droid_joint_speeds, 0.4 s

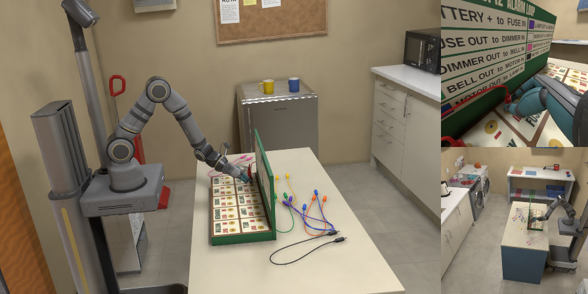R joints -13 34 -1 126 52 -42 39, 539 13 64, 68 22 -70, 34 -94 3, 1, tips 14 30 105, 13 50 105, 5 38 54. Torso joints 542. Base. Camera 450 -1336 756, -1 93 -37, 100 -3 -9

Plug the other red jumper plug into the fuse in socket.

[0.00, 0.10, 0.01, -0.03, -0.05, -0.04, 0.07, 1.00, 0.002, 0.013, -0.009, 0.005, -0.017, -0.008, 0.000, 0.000, 0.000, 0.000, 0.000, 0.000, 0.000]
